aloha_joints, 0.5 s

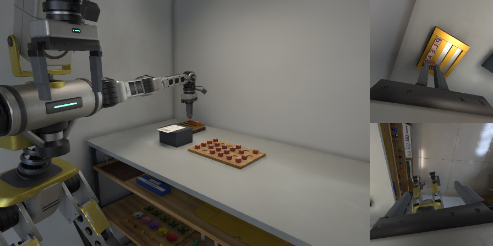R joints 150 36 -107 104 -39 99 -116, 313 -135 336, 0 0 -100, 0 -100 0, 110. L joints 100 100 -86 35 -103 96 -67, 122 791 84, 1 2 -100, -3 -100 -2, 15. Torso joints 294. Base. Camera 724 -478 396, -43 87 -25, 89 45 0
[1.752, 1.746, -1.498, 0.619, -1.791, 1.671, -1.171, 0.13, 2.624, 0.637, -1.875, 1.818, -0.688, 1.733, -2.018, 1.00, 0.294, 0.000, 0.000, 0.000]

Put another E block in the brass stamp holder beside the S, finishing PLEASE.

[1.710, 1.669, -1.453, 0.380, -1.814, 1.624, -1.579, 0.00, 2.624, 0.637, -1.874, 1.818, -0.688, 1.733, -2.018, 1.00, 0.294, 0.000, 0.000, 0.000]
